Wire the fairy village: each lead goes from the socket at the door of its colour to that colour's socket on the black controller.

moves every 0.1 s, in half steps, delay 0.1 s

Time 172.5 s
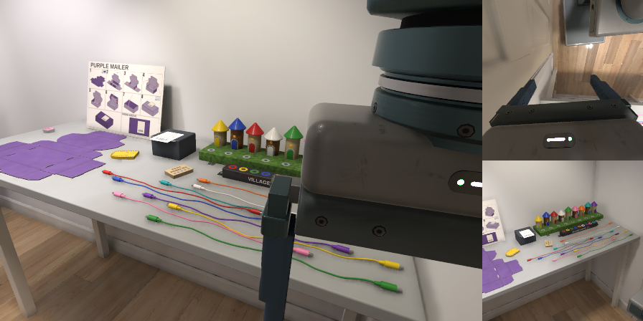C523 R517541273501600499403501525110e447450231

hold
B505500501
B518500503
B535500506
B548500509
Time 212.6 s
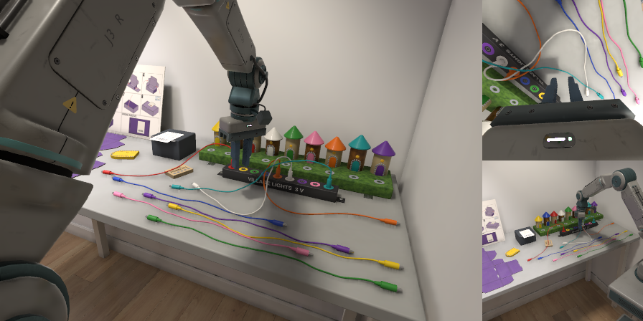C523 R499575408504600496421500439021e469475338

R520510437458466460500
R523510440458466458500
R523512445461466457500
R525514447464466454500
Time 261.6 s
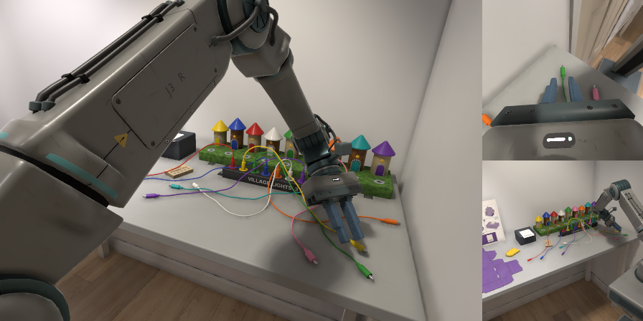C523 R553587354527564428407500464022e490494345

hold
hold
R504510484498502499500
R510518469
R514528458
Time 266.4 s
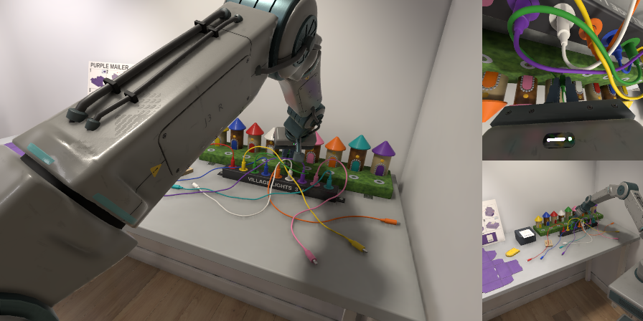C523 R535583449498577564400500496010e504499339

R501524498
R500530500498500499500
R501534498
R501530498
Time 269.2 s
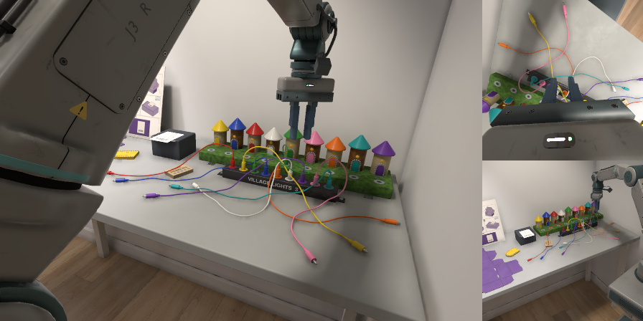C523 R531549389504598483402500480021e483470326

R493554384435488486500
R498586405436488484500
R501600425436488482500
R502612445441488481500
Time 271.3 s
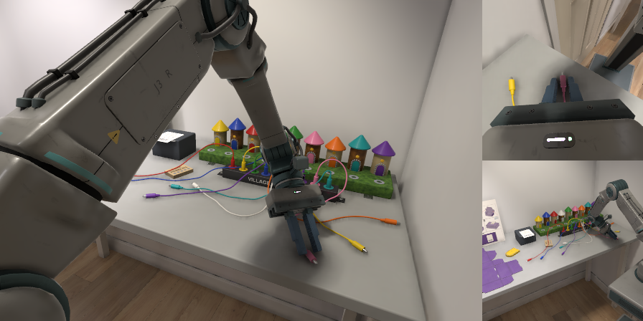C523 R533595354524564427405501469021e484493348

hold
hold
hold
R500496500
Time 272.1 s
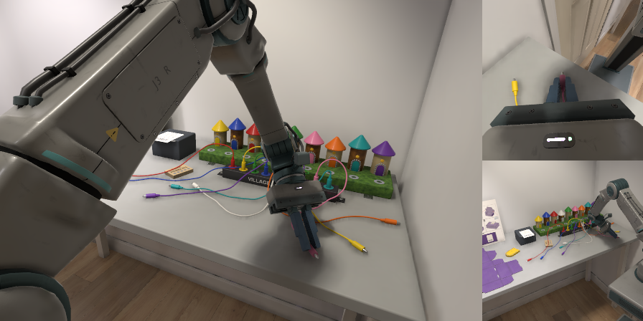C523 R534587355524565428405501469011e483486343

R508400569544508513500
R509416589554510516500
R512436608560510517500
R514450619563512516500
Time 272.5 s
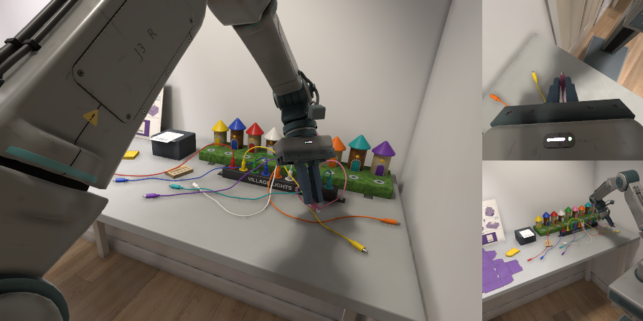C523 R535568369513586450403500475011e485476332

R517464629563512514500
R520474632563512514500
R523482635564510512500
R525486636565510510500
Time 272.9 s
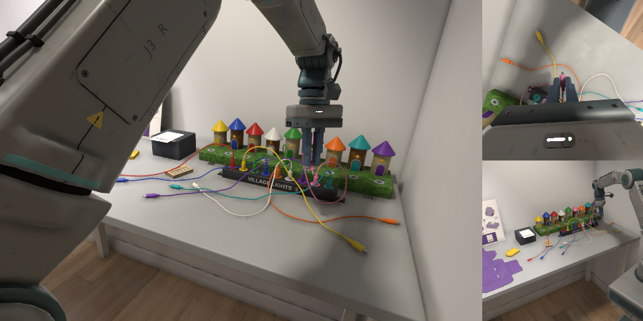C523 R539561394502599490401500483011e491478330

R527490637565512508500
R529494636565512508500
R532504634564512507500
R535520627562510505500
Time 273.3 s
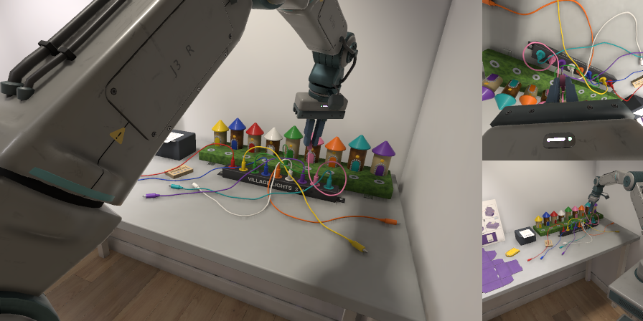C523 R544559421497594533401501490011e499484330

R532558607554510504500
R527590581542508503500
R516598547523506500500
R507584522
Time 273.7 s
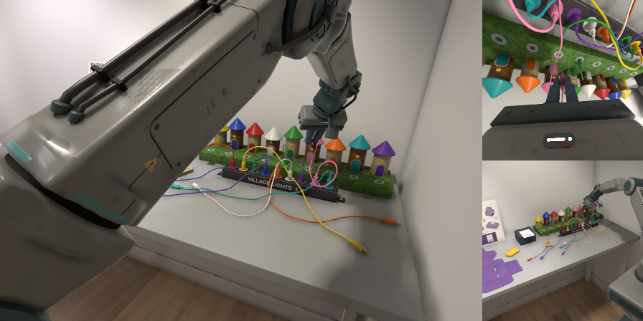C523 R550571441498578562400501496011e510497333

R498550506
R498526499
hold
hold
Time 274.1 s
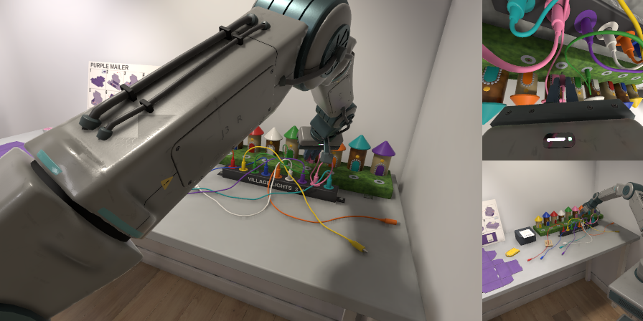C523 R551580442499577564400501497011e511500334

hold
R500512500
R502520501499500502500
R502522501
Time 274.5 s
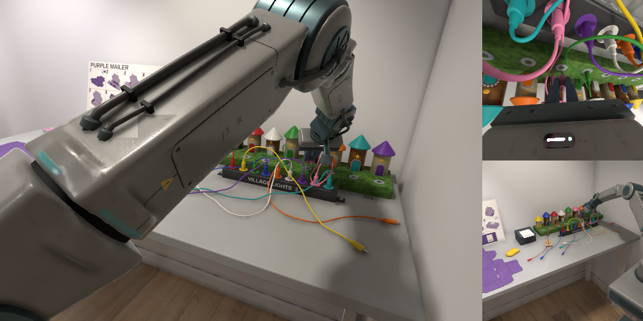C523 R551582442498577564400501496011e512501334

R500516500
R498516499
R500518500
R500516500
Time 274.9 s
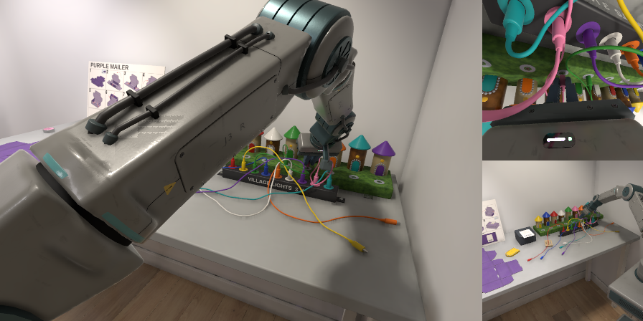C523 R551585442498577564400501496011e513503334

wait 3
R500506500
hold
R500514500
R501522498
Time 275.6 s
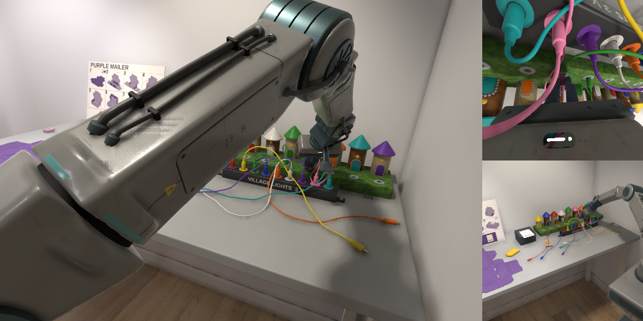C523 R551586442498577564400501496011e513503334

R501528498
R501528498
R501530498
R501526498
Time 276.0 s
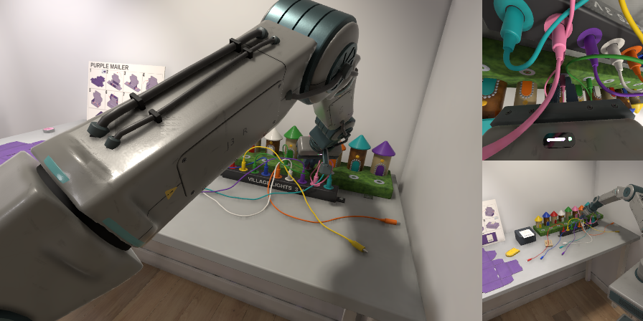C523 R551586442498576566400501496011e514504334

R500514500
R500500500
R500498500
hold
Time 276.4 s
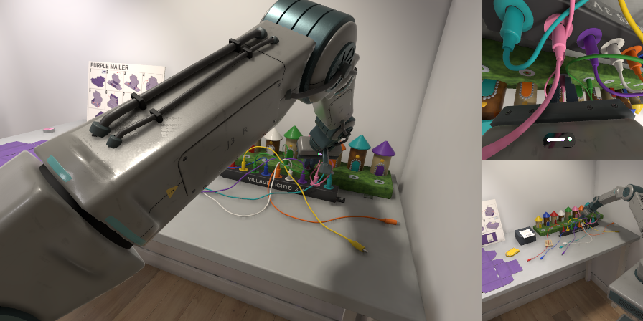C523 R551586442498577564400500496011e513503334

R500498500
hold
hold
hold
R500498500500500500511
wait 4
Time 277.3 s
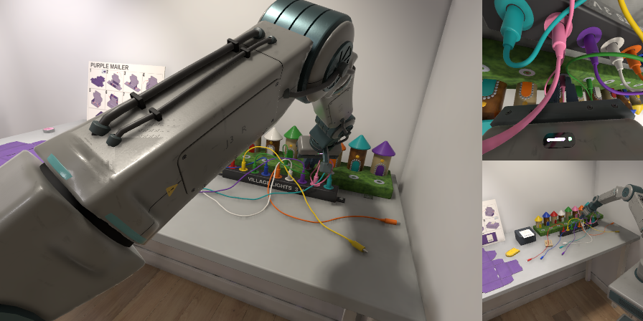C523 R551586442498577563400500496019e513503335

hold
R500496496
R501480481
R502456460497498501500
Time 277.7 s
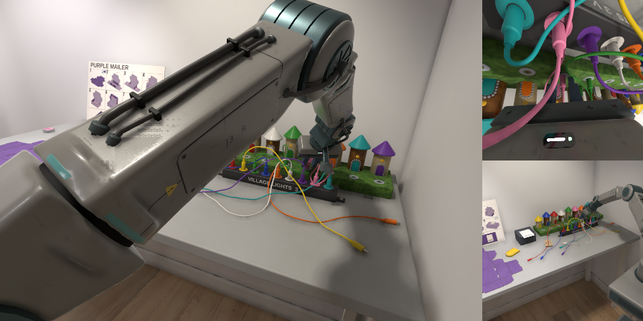C523 R551585442498577563400500496022e513501333

R502430432489496500500
R500416412478492500500
R496418404463486496500
R495428406448480495500
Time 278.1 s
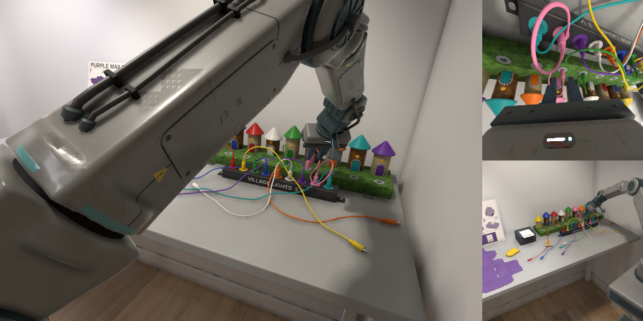C523 R551571428496583556400500493022e508487326

R495434408439478492500
R496436404435480490500
R498438399437480486500
R500446395439478485500
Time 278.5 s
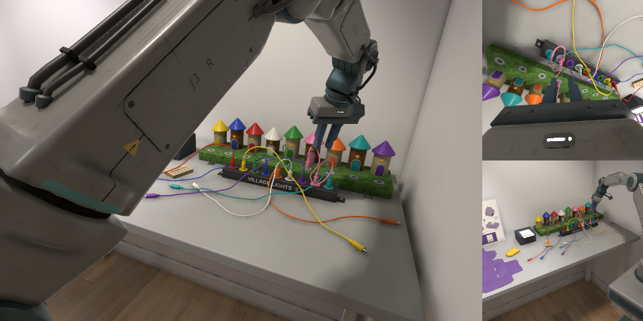C523 R550558409496598518402500479022e500482329

R502466389440478483500
R503490386439478481500
R506526395440480479500
R508556411440478477500
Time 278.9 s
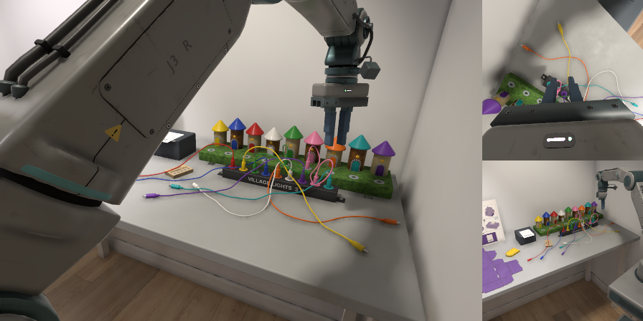C523 R551553384510596474407500464022e493479330

R511580432442478473500
R512590447442478471500
R513600460447480471500
R514606469452480473500
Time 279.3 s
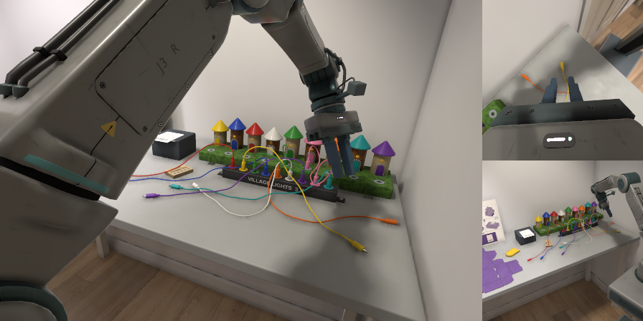C523 R553570373532576443413500451022e489487341

R510600478469486481500
R507584488485492490500
R505550493
R501524498
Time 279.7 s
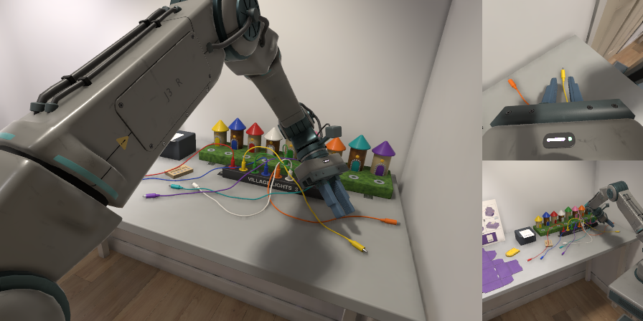C523 R555586370542564435416500445022e488498349

hold
hold
hold
R509508487500502500500
R518518470500504500500
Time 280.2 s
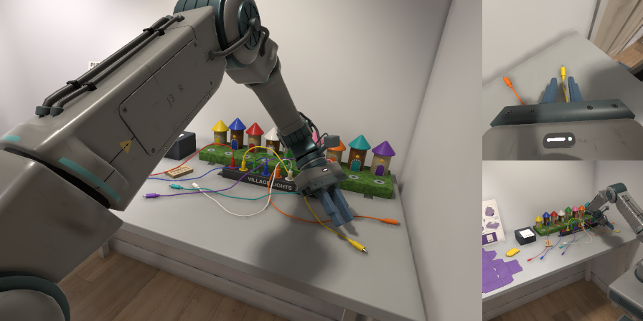C523 R555587370543564436417500445022e488498349

R524528460
R523532462
R516530474
R509524488
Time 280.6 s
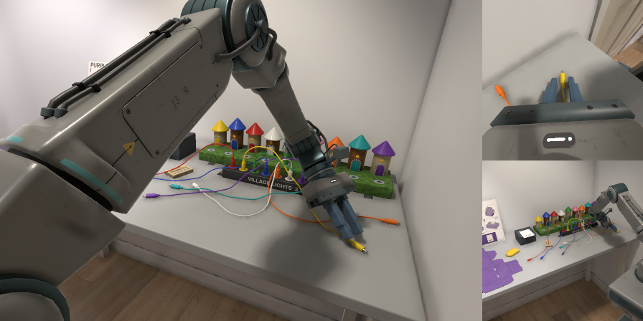C523 R559593362541563435416500447022e491499348

R501512498
R500504500500500500478
hold
hold
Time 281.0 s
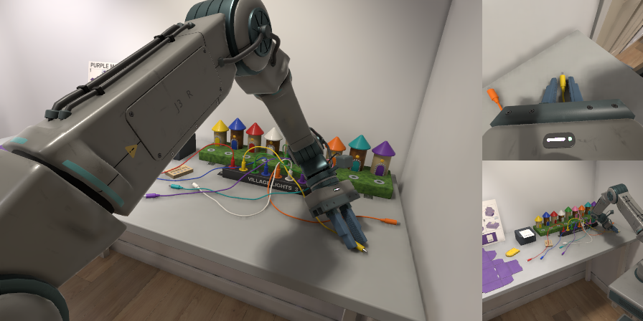C523 R560595362542563435416500446010e492500349

hold
R498498499
R495474502
R488444508
R471414525505502504500
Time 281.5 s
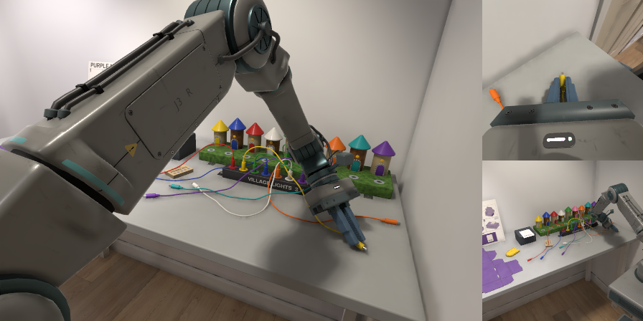C523 R559590362541564435416500446010e490497347

R449404545512506509500
R428412564523510513500
R412428578531514519500
R402446589537514521500
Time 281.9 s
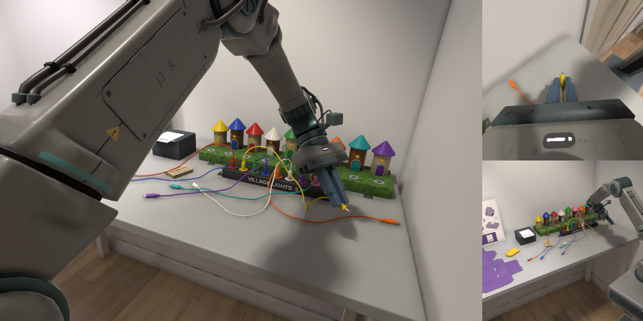C523 R546573374532575443413500451010e485486342

R397456595541516522500
R395466599543516521500
R397472602545516522500
R396478604546516520500
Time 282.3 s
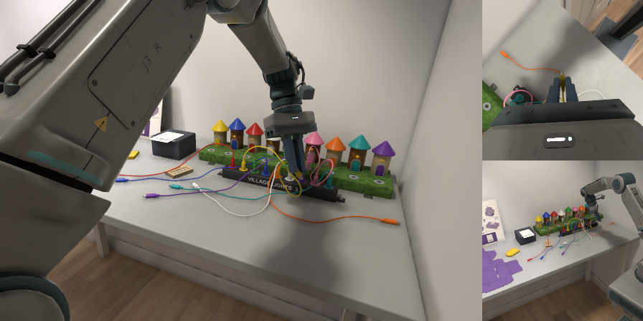C523 R525565394515592465408500461010e481481339

R395482605547516518500
R396486608546518515500
R399486611547518516500
R400488614548516514500
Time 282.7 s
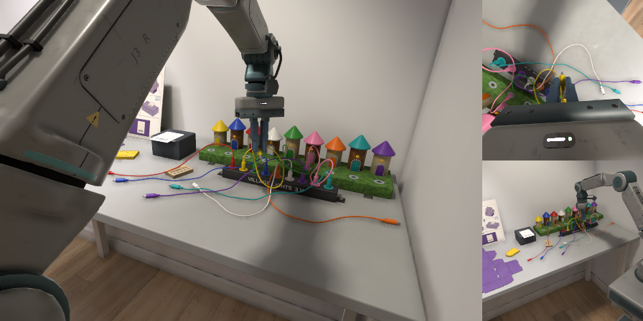C523 R505562415502600495404501472010e477478338

R404490615549516512500
R405490618548516510500
R411490620548516510500
R418490625550516509500
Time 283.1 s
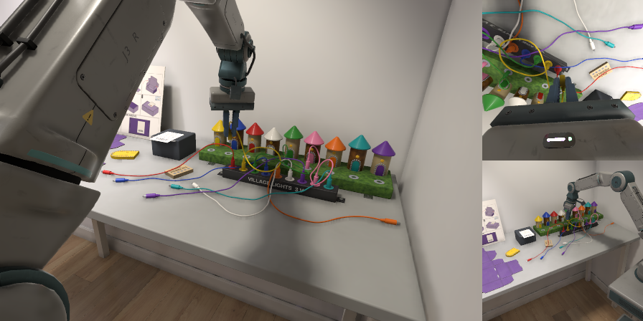C523 R486560439496596527402501482010e472478340

R427494628549518506500
R440506633547516505500
R453524632544514504500
R477560611533510502500
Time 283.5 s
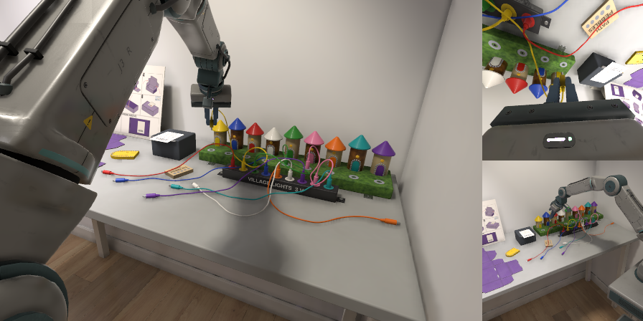C523 R473560464497583556400501493010e467485348

R492590583522508500500
R504598546511504500500
R505582521
R505548504
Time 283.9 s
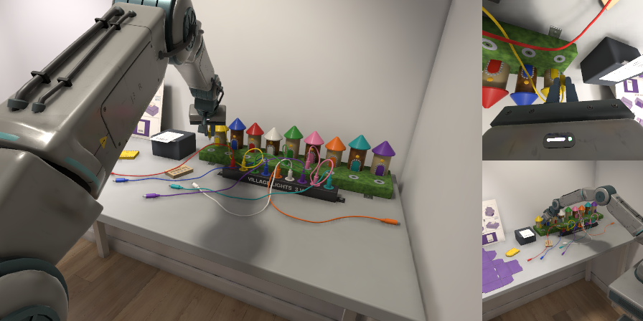C523 R472577476498577564400501496010e466498357

R502522501
hold
hold
hold
R503510499
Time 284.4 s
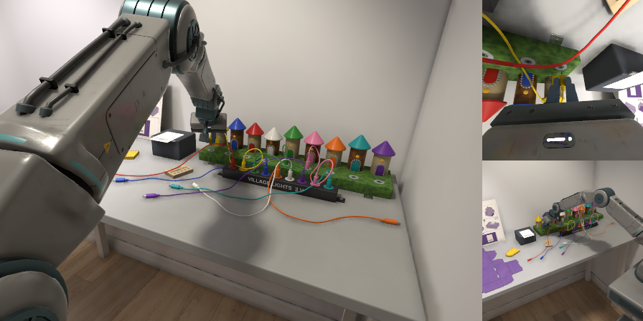C523 R472580476498577564400501496010e467500357

R503520499501500498500
R502524501
R500520500
R500520500
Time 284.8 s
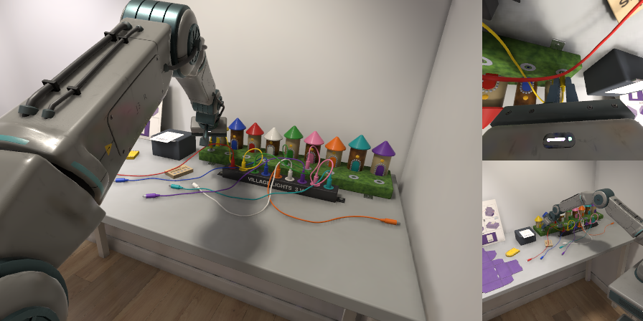C523 R472584476499576564400502496010e467501358

R501526498
R501532498
R501536496
R501536496
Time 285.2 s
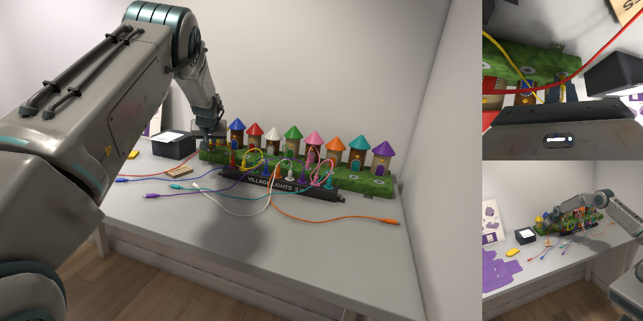C523 R473586476499575566400502496011e467502359

R501526496
R501514498
R501502498
R501498498
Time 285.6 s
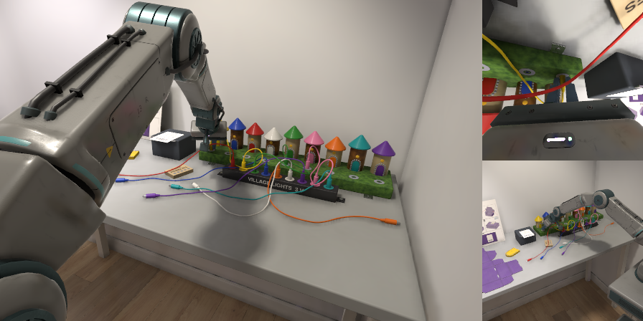C523 R473586476499576565400502496011e467502359

hold
hold
R501498498500500500511
hold
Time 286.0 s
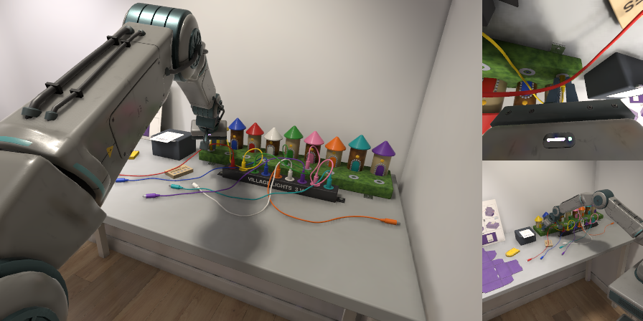C523 R473586476499577564400502496019e467502359

hold
hold
R501490492
R502470473
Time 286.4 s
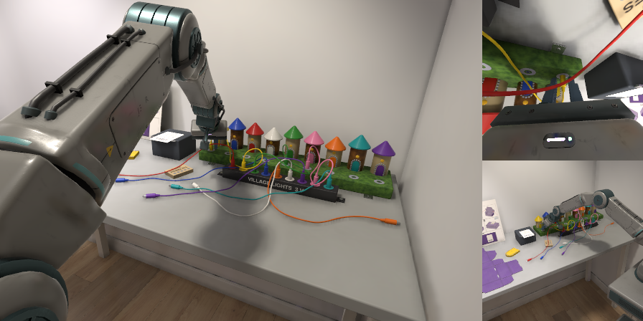C523 R473585476499577564400502496021e467502358

R507446449496506500500
R509432426485514501500
R507438421471524502500
R505452427461534502500
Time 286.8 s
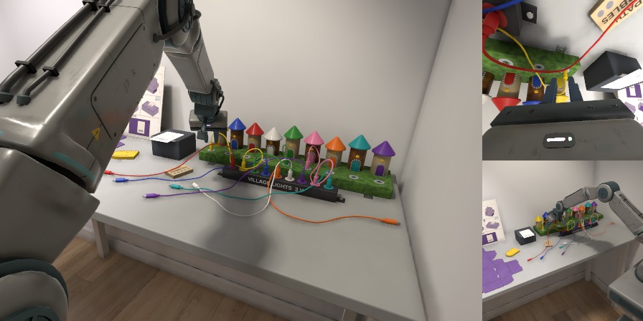C523 R474573463504582557400501505021e463487350

R504468433455540506500
R500474434453544510500
R497480430452544514500
R491486428453542516500
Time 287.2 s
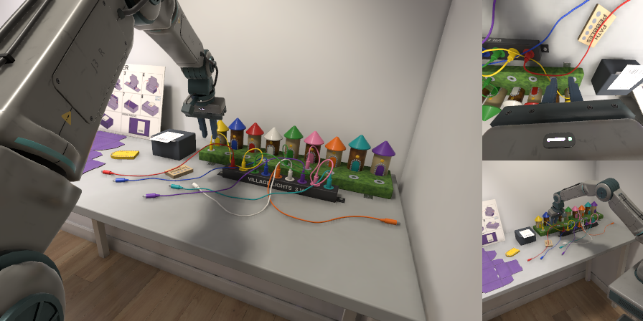C523 R474567450510596528405501532021e454486350

R487494428456542520500
R485498428457542522500
R478504429458542525500
R475510432459542529500
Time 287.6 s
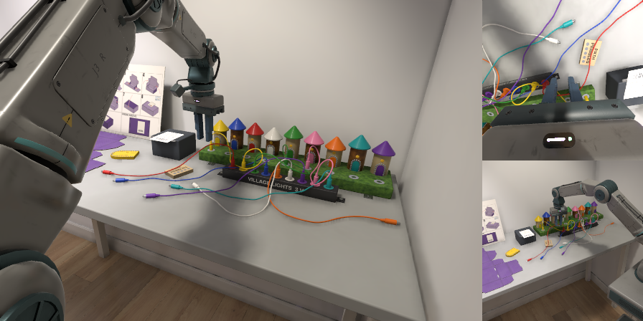C523 R470567434497600495421501561021e456489352

R469514435462542532500
R469518437466542534500
R467522440469542535500
R465524446472542539500
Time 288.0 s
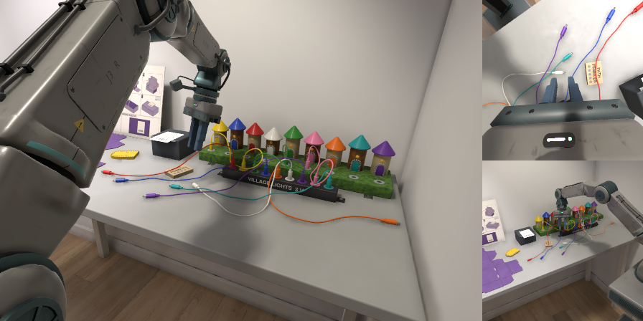C523 R465570423474594479439500579021e461490352

R465526452473542541500
R463528456477542543500
R462534460482542542500
R459538461485542544500
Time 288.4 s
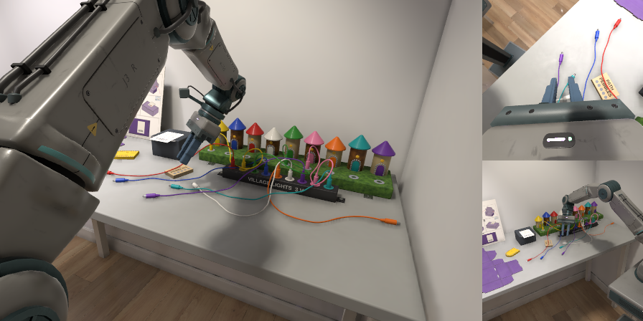C523 R456577413438576479468500595021e469490351

R460548465488534536500
R461558472493520523500
R470552482498508512500
R484530492
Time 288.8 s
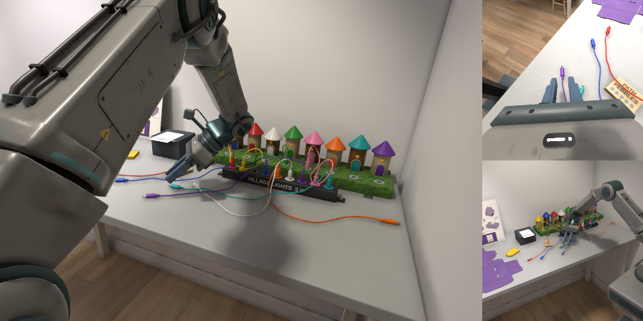C523 R449587408425565486481500598021e474492351

hold
R498500499
hold
hold
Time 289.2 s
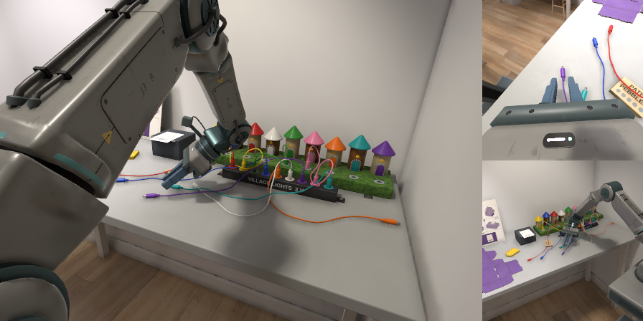C523 R449588408425565486481500598021e474493351

hold
R486508497
R470518495
R456528492499500497500e475504510
R458532492e475506510
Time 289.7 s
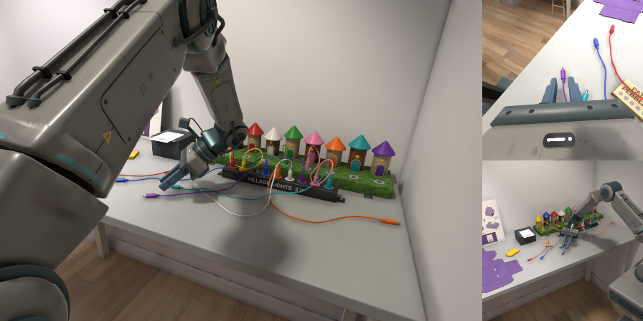C523 R445590407425565486481500598021e472493352

R471530493e484508509
R488524498
R498512499
R498504499500500500478
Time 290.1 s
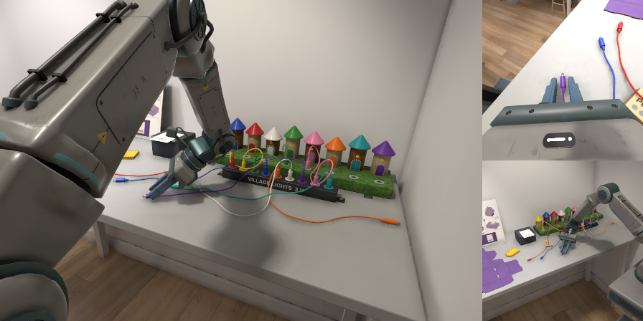C523 R440596406426565485481500598021e470495354

hold
hold
hold
R502496501
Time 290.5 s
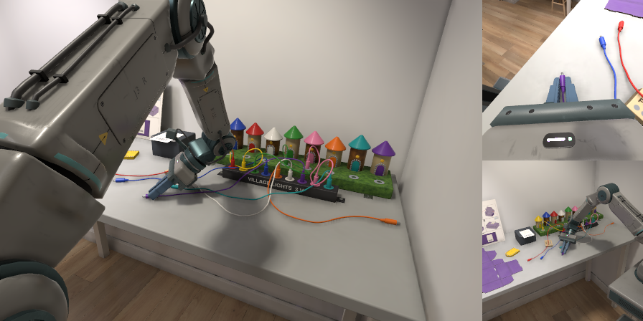C523 R440596406426565485481500598010e469495354

R506472500
R515444499
R542416497501498496500
R571408495502496490500
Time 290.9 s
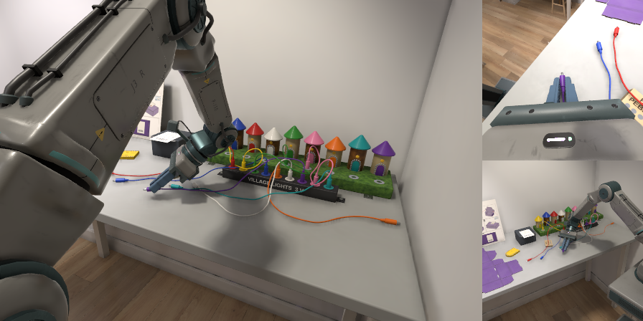C523 R443586406426566485480500598010e470489350

R601416494504492478500
R619432492508488469500
R631448493510486463500
R640458494511484459500
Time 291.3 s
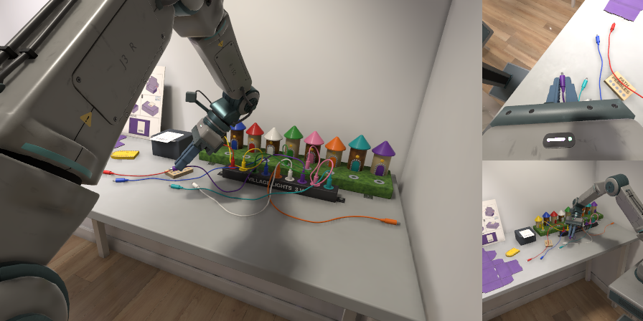C523 R466572405441579484474500597010e471481343

R643468495512484457500
R643474497514484458500
R644478498516484459500
R646482498517484457500
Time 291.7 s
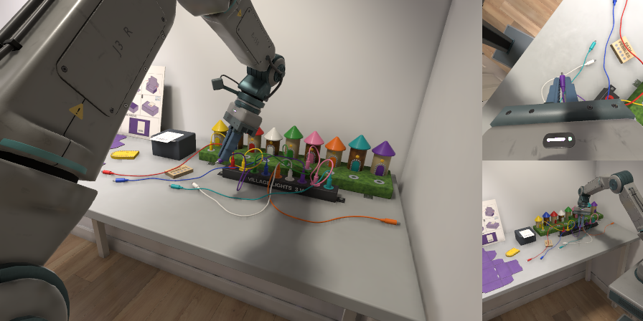C523 R498565403471595488462500593010e473478339

R649486502518486458500
R649488504518486458500
R648488505520484460500
R647488507521484461500
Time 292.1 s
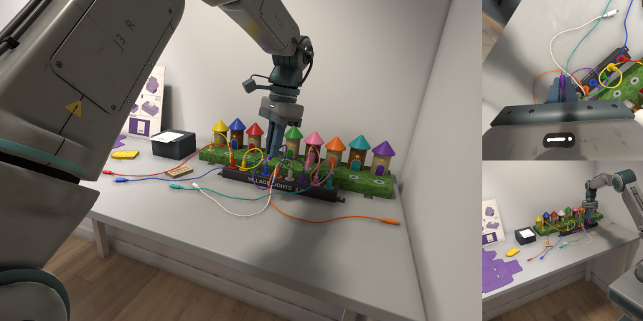C523 R524562404496600497454501589010e477477337

R648490510523484462500
R649492513524486460500
R647492518524486460500
R645492524525486463500
